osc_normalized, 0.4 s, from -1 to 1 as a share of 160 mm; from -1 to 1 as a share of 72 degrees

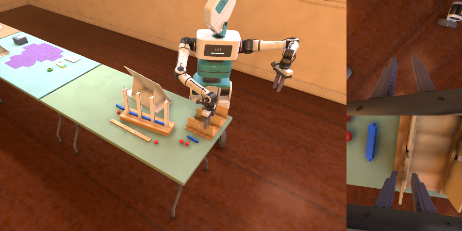R 563 -63 97, 1 -1 -100, -87 50 -1, 30. L 429 400 363, 0 0 -100, -92 -39 0, 32. Base. Camera 1855 -226 1334, -75 -5 -66, -7 100 1

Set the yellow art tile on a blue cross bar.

[0.000, 0.000, 0.000, 0.000, 0.000, 0.000, 1.00, 0.000, 0.000, 0.000, 0.000, 0.000, 0.000, 0.50, 0.000, 0.000, 0.000]
